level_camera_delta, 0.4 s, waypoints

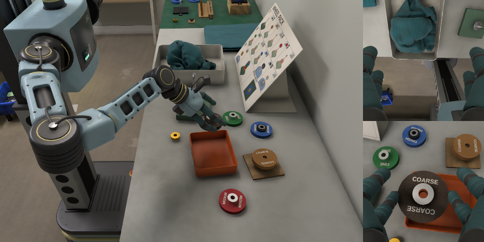R 79 579 673, 69 71 15, 21 0 -98, 83, tips 19 -49 131, 19 50 131, -19 41 133, -19 -42 133. L 37 319 1108, 0 100 0, -1 0 -100, 112, tips 19 66 131, 19 -66 131, -19 -66 131, -19 66 131. Base. Camera 716, -2 66 75, 100 3 0

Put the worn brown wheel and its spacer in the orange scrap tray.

R509552459500495500501t500500500i500500500m500487500r500513500 L500500500 B500500500
